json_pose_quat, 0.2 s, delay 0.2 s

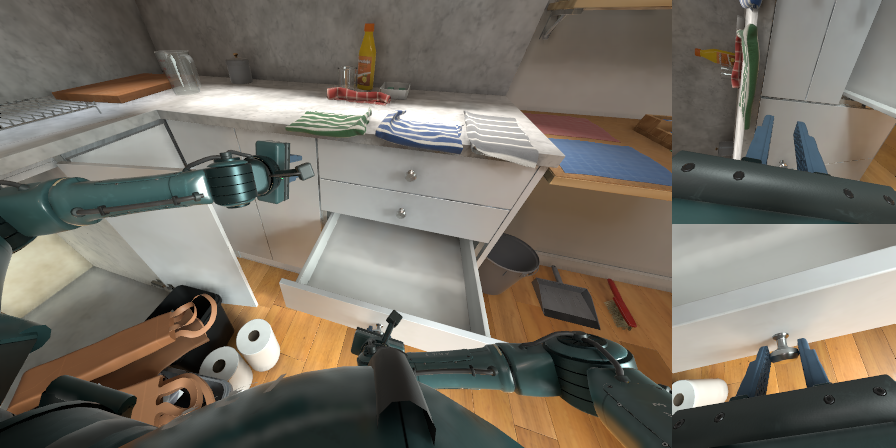R 380 -42 518, 65 -7 -75, -11 -99 -1, 34. L 555 207 894, 94 -9 -34, -34 4 -94, 26. Base. Head 12 42. Camera 111 17 1142, 73 15 -67, 21 -98 0
{"right": {"position": [0.380, -0.042, 0.518], "rotation": [0.016, 0.935, -0.055, 0.350], "gripper": 0.034}, "left": {"position": [0.555, 0.207, 0.894], "rotation": [0.387, -0.547, 0.608, -0.426], "gripper": 0.026}, "base": [0.000, 0.000, 0.000], "head": [0.209, 0.733]}

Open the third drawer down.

{"right": {"position": [0.378, -0.041, 0.515], "rotation": [0.018, 0.938, -0.054, 0.342], "gripper": 0.000}, "left": {"position": [0.555, 0.206, 0.894]}, "base": [-0.011, 0.002, 0.000], "head": [0.211, 0.733]}
